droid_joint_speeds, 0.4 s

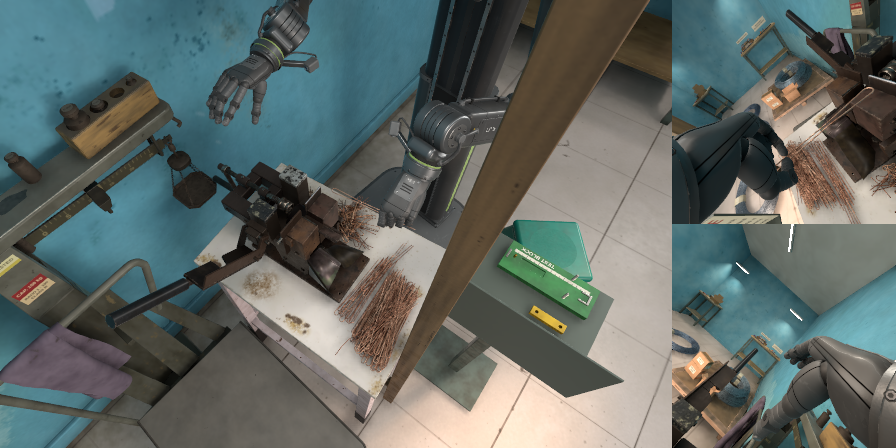R joints 13 29 -37 118 -17 -42 47, 540 -83 374, 64 18 -74, 71 21 67, 81, tips 13 -10 103, 18 89 104, 3 90 105, -11 90 102, -24 88 86. L joints -6 13 -7 122 0 -78 24, 441 214 253, 1 -4 -100, -98 -19 0, 0, tips 15 -29 90, 16 -46 92, 5 -37 55, -8 -35 49, -18 -35 44. Torso joints 944. Base. Camera 785 436 925, -34 -37 -87, -72 70 -2

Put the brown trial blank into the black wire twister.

[-0.01, 0.00, 0.00, 0.01, -0.01, -0.01, 0.00, 0.00, 0.000, 0.000, 0.000, 0.000, 0.000, 0.000, 0.000, 0.000, 0.000, 0.000, 0.000, 0.000, 0.000, 0.000, 0.000, 0.46, 0.06, -0.42, -0.44, -0.05, 0.01, 0.37, 1.00, 0.000, 0.000, 0.000, 0.000, 0.000, 0.000, 0.000, 0.000, 0.000, 0.000, 0.000, 0.000, 0.000, 0.000, 0.000, 0.000, 0.000, 0.000, 0.000]
